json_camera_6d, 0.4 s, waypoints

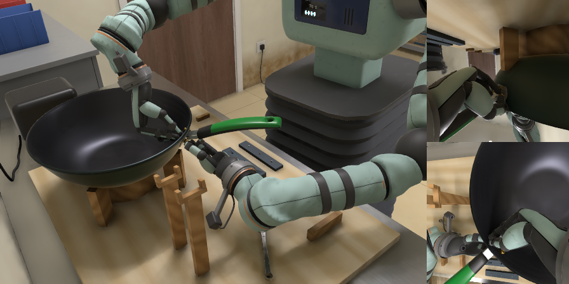R -71 -13 714, 86 51 -4, -45 79 42, 0, tips 11 34 104, 17 40 105, 3 39 104. L -52 -3 719, -80 -59 2, -10 11 -99, 0, tips 15 -29 91, 15 -47 92, 5 -36 62. Base. Camera 1397, -7 -83 -56
{"right": {"position": [-0.071, -0.013, 0.714], "rotation": [-0.245, 0.349, -0.905, -0.449, 0.786, 0.424], "gripper": 0.000, "thumb": [0.011, 0.034, 0.104], "index": [0.017, 0.040, 0.105], "middle": [0.003, 0.039, 0.104]}, "left": {"position": [-0.052, -0.003, 0.719], "rotation": [-0.586, 0.797, 0.146, -0.099, 0.108, -0.989], "gripper": 0.000, "thumb": [0.015, -0.029, 0.091], "index": [0.015, -0.047, 0.092], "middle": [0.005, -0.036, 0.062]}, "base": [0.000, 0.000, 0.000]}

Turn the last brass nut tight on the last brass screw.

{"right": {"position": [-0.069, -0.012, 0.714], "rotation": [-0.243, 0.350, -0.905, -0.449, 0.786, 0.425], "gripper": 0.000, "thumb": [0.013, 0.040, 0.102], "index": [0.017, 0.038, 0.104], "middle": [0.003, 0.040, 0.104]}, "left": {"position": [-0.052, -0.002, 0.721], "rotation": [-0.645, 0.696, -0.316, 0.137, -0.301, -0.944], "gripper": 0.000, "thumb": [0.015, -0.033, 0.088], "index": [0.016, -0.043, 0.089], "middle": [0.005, -0.036, 0.060]}, "base": [0.000, 0.000, 0.000]}
